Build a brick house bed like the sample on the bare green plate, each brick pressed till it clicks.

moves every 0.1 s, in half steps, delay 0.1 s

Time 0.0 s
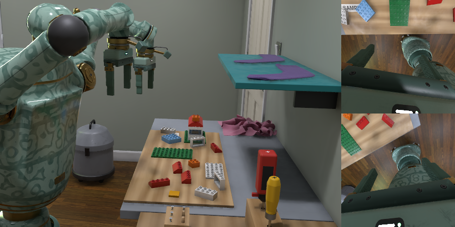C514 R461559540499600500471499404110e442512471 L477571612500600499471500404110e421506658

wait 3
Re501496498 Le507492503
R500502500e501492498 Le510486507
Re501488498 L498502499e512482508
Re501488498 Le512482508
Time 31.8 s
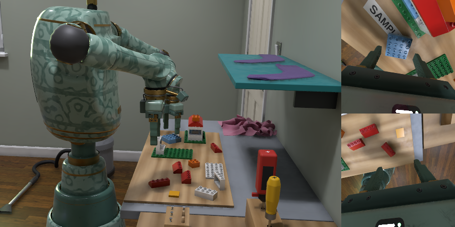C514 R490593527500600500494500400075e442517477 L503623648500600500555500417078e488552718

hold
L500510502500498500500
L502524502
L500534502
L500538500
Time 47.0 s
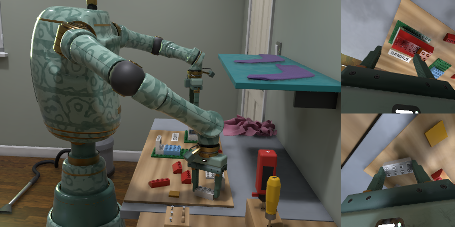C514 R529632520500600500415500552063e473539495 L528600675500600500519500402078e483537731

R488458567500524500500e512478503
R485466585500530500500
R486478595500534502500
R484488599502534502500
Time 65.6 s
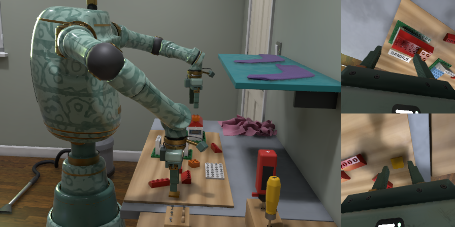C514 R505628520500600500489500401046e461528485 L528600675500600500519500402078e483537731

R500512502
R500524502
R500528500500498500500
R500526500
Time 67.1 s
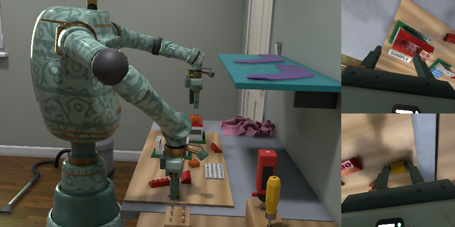C514 R505635520500600500490500400046e463531486 L528600675500600500519500402078e483537731

hold
R498500500500500500460
R498500500500500500460
R500500500500500500469
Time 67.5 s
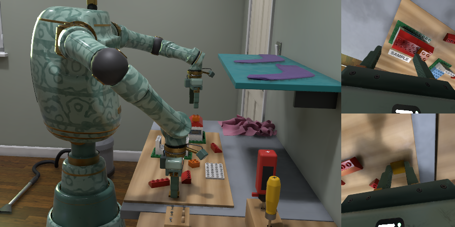C514 R505634520500600500490500400031e463531486 L528600675500600500519500402078e483537731

hold
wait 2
R498486504
R499472512
R496460534
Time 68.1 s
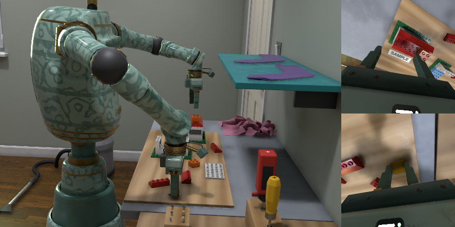C514 R505632521500600500490500400031e463530486 L528600675500600500519500402078e483537731

R496454560
R495464582
R494480595
R492492599
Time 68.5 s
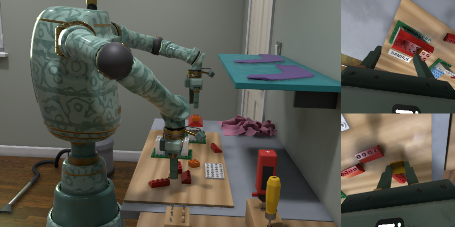C514 R504624535500600500490500400031e466527488 L528600675500600500519500402078e483537731

R492496601
R492496603
R492498603
R492498603502498500500
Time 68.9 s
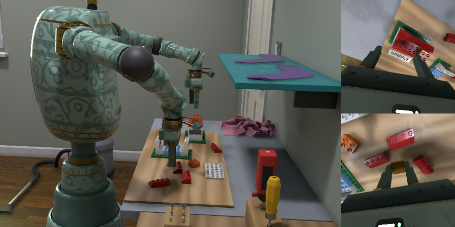C514 R503623558500600499490499400031e479530498 L528600675500600500519500402078e483537731

R494496601
R492496601
R492496601
R494496603
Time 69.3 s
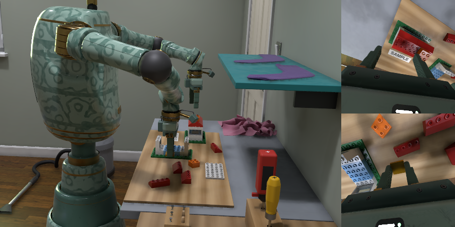C514 R501623577500600500491500400031e490534514 L528600675500600500519500402078e483537731

R494498601
R494500595
R493502585
R494504562500498500500
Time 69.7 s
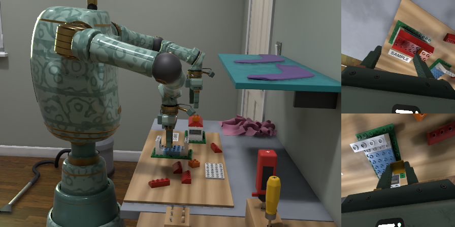C514 R500623602500600500491500400031e498538533 L528600675500600500519500402078e483537731

R496506536
R499504516
hold
hold
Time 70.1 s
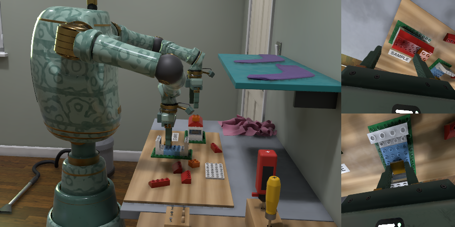C514 R499624609500600499492499400031e499540542 L528600675500600500518500402078e483537731

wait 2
R500504500
R500510500500502498500
R500512500
R500512500
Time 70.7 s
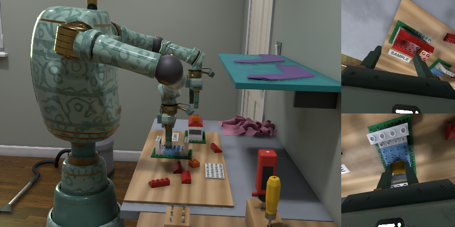C514 R500625609500600500491500400031e499540543 L528600675500600500519500402078e483537731

R500508500
R502506498
hold
R502502500
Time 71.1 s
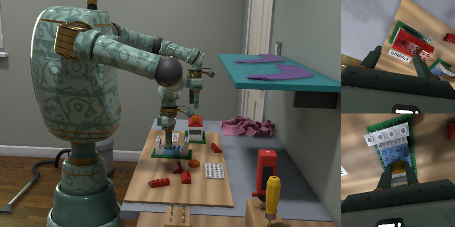C514 R500627609500600500491500400031e499542543 L528600675500600500519500402078e483537731

hold
R500502502
R498502502
R496502502
R496502500
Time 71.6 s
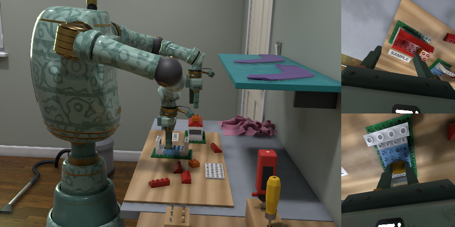C514 R500627609500600499490499400031e499542543 L528600675500600500519500402078e483537731

R496502498
R498502496
R500502496
R502502498
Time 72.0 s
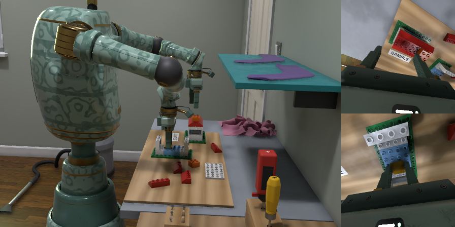C514 R500627609501600500491500400031e499542543 L528600675500600500519500402078e483537731

R502502500
hold
R500502500
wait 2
R500500500
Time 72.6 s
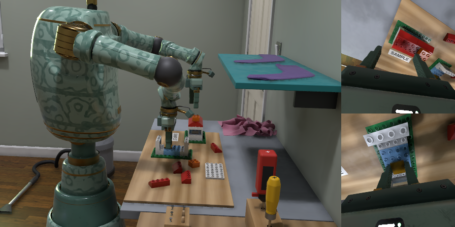C514 R500627609500600500491500400031e499542543 L528600675500600500519500402078e483537731

hold
hold
hold
R500500500500500500511
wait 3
R498494500
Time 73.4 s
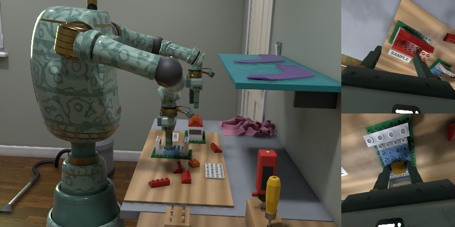C514 R500627609500600500491500400042e499542543 L528600675500600500519500402078e483537731

R498486500
R498484500
R498490498
hold
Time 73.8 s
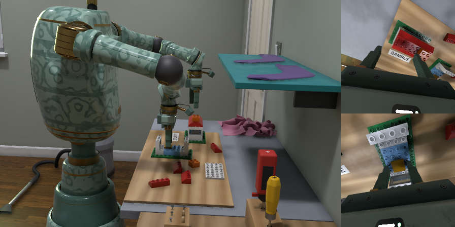C514 R500625609501600500491500400042e499540543 L528600675500600500519500402078e483537731

hold
R500500500500500500460
R500500500500500500460
R498500500500500500462
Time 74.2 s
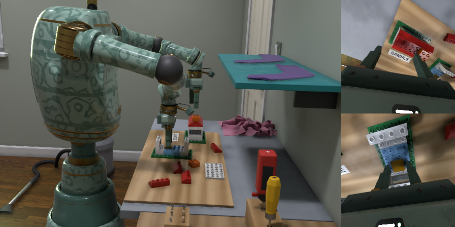C514 R500625609500600500491500400022e499540542 L528600675500600500519500402078e483537731

hold
R500500500
R500506500
R500510500
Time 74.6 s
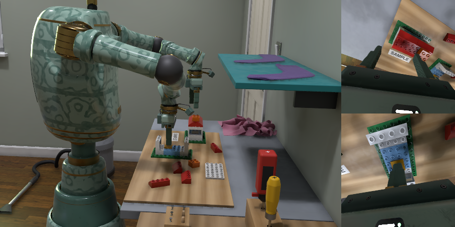C514 R500625609500600500491500400000e499540543 L528600675500600500519500402078e483537731

R500512500
R498512500
R498516498
R498516498
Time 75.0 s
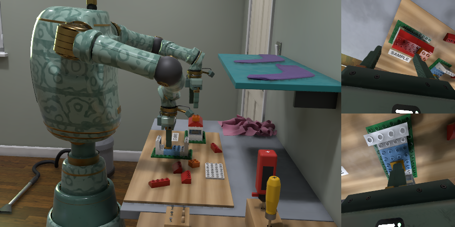C514 R500627609501600500491500400000e499541543 L528600675500600500519500402078e483537731

R498516498
R498518498
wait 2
R498510498
R500500498
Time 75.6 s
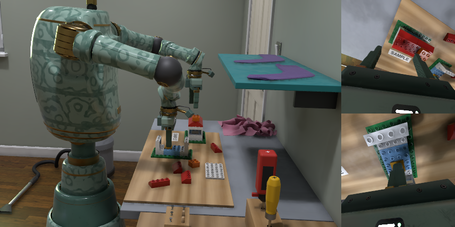C514 R500627609501600500491500400000e499541543 L528600675500600500519500402078e483537731

R502486498500502500500
R506470494500506500540
R517452483500518500540
R530442468500534500540
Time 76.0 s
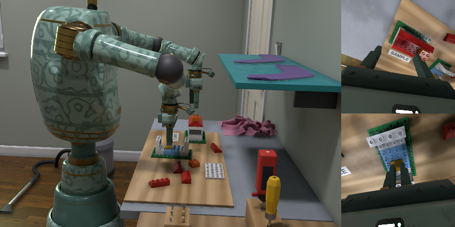C514 R501623608500600500487500401027e499539542 L528600675500600500519500402078e483537731

R542450457500546500538
R547468449500554500500
R551486447502558500500
R555496445502558500500
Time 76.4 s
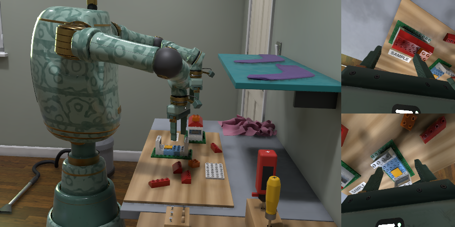C514 R509614599500600500457500410078e498533532 L528600675500600500519500402078e483537731

R555508445500558500500
R553518445500558500500
R553526445500558500500e484528475
R553528447500556498500e485530481
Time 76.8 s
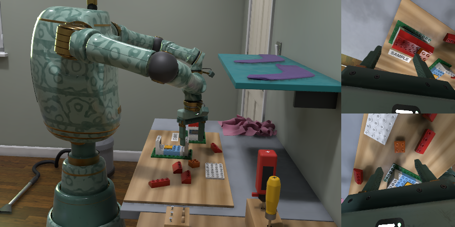C514 R523616586500600500418500442078e495536524 L528600675500600500519500402078e483537731

R551528447500556498500
R551528449500556498500
R549528449500554500500
R545526453500550500500
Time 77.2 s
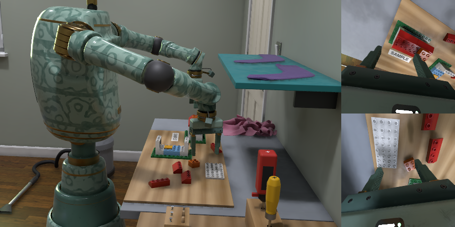C514 R534623574500600500402500482078e492542521 L528600675500600500519500402078e483537731

R534520466500536498500
R519514479500522498500
R507506490500510498500
hold
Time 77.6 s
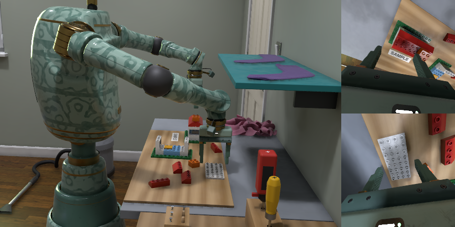C514 R541627568500600500400500507078e491545521 L528600675500600500519500402078e483537731

R500498500
hold
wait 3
R500498502
hold
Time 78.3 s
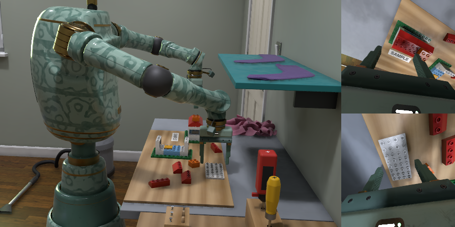C514 R541627568500600500400500507078e491545521 L528600675500600500519500402078e483537731

hold
hold
R500510498
R500522496
R498530498
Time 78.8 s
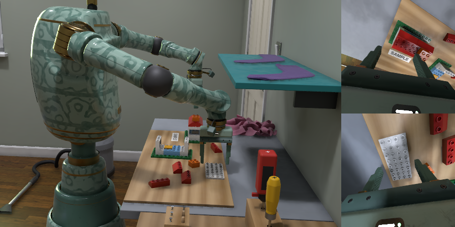C514 R541628568500600500400500507078e491546522 L528600675500600500519500402078e483537731

R498532500
R500524500
R500514500
R500506500
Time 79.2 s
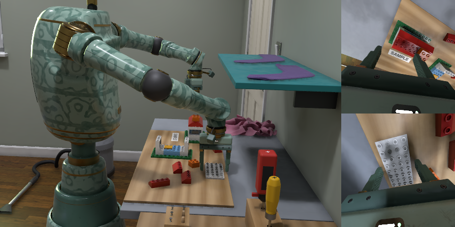C514 R541634567500600500400500506078e491549524 L528600675500600500519500402078e483537731

hold
hold
R498498500500500502460
R498498500500500502460
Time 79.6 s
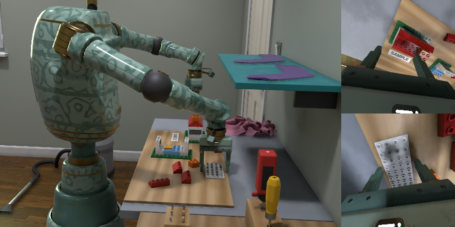C514 R541635567500600500400500506078e491550524 L528600675500600500519500402078e483537731

R500500500500500500460
R500500500500500500490
R500500500500500500490
R498500500500500500490
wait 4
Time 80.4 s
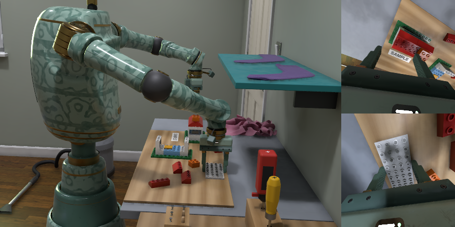C514 R541635567500600500400500507063e491550524 L528600675500600500519500402078e483537731

R498486500500498500500
R496468504500494500500
R489448515500484500500
R478436527500472500500
